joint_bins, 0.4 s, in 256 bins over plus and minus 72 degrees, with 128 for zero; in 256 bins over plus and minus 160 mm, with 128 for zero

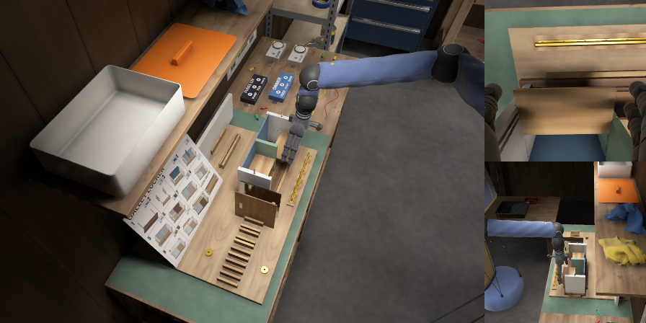R joints 84 50 -97 75 -75 -3 26, 871 -499 147, 6 0 -100, 1 100 0, 152, tips 0 -92 177, 15 91 178, -15 91 178. Torso joints 900. Base. Camera 615 493 1332, 28 -54 -79, -89 -45 -1

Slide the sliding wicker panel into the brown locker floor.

128 128 128 128 128 128 128 255 128 128 128 128 128 128 128 128 128 128 128 128 128
